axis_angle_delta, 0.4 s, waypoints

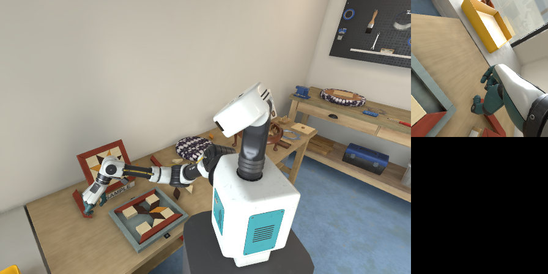R 511 -394 81, 12 -9 -99, 64 76 1, 21, tips 17 21 107, 17 72 108, 7 44 74, -10 40 66, -21 39 60. Base. Camera 260 405 884, -25 -84 -48, -97 25 7

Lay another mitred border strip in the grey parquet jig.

position: 6.8 -5.5 -5.1; rotation: -0.13 -0.08 -0.99 22.2; gripper: 2.2; thumb: 0.0 0.0 0.0; index: 0.0 0.0 0.0; middle: 0.0 0.0 0.0; ring: 0.0 0.0 -0.1; little: 0.0 0.0 0.0
base: 0.0 0.0 0.0
